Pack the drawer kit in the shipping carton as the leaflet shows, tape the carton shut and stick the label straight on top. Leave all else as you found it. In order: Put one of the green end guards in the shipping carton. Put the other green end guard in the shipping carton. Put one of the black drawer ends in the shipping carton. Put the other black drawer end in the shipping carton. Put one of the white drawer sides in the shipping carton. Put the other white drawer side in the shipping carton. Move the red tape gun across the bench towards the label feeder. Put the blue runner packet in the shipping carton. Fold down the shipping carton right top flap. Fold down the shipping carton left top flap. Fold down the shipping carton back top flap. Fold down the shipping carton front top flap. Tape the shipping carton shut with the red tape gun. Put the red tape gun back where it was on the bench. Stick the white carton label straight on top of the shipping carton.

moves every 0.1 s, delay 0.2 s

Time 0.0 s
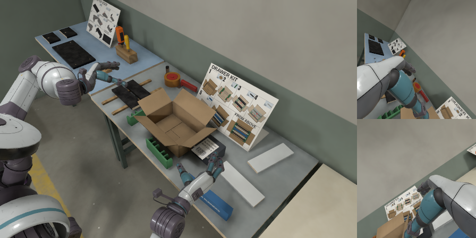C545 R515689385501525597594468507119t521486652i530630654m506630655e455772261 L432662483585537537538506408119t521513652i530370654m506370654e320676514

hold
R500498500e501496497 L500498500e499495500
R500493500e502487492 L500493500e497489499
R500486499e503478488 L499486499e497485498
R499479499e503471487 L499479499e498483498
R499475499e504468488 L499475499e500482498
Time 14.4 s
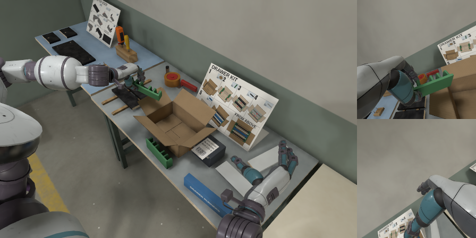C545 R557646360499524597594468509119t521486652i530630654m506630655e502716222 L451687499526592530451540423028t521466653i530418654m506417654e306648468

L518500498500520502500
L518502498498520503500
L517503498497520503500
L516503499496520503500
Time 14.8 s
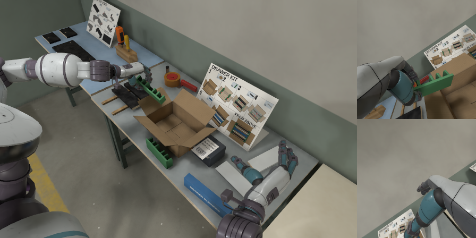C545 R557646360499524597594468509119t521486652i530630654m506630655e502716222 L458687497530592526430540441028t521466653i530418654m506417654e306648468

L516504499495519503500e513495506
L516504499495519504500
L517504499495519504500
L517504499495520504500
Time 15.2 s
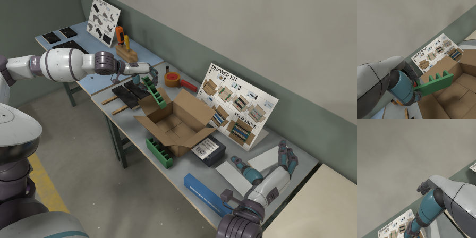C545 R557646360499524597594468509119t521486652i530630654m506630655e502717222 L465688496531594514414534461028t521466653i530418654m506417654e310648470

L517504499495520504500
L517503499495519504500
L517504499495519504500
L517505498496519505500
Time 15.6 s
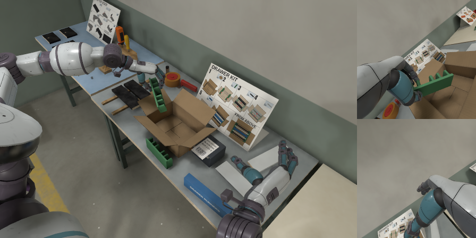C545 R557646360499524597594468509119t521486652i530630654m506630655e502717222 L471689494527596500405526484028t521466653i530418654m506417654e318647473

L517504498496520505500
L518504497496520505500
L517504498497519505500
L516506498498519506500
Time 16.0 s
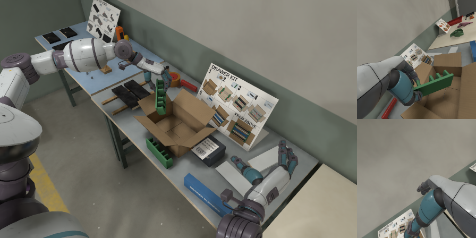C545 R557646360499524597594468509119t521486652i530630654m506630655e502717222 L477691493519597488403520509028t521466653i530418654m506417654e332650477

L514505498500519506500e543502505
L514505498500519506500e545498504
L513505498501519507500
L513506498501520507500
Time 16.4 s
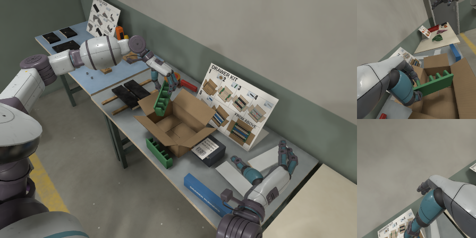C545 R557646361499524597594468509119t521486652i530630654m506630655e502716222 L483693491508598482408515535028t521466653i530418654m506417654e349653479

L513507497502520507500
L513507498502519507500
L512509498502518507500
L510514498501515506500
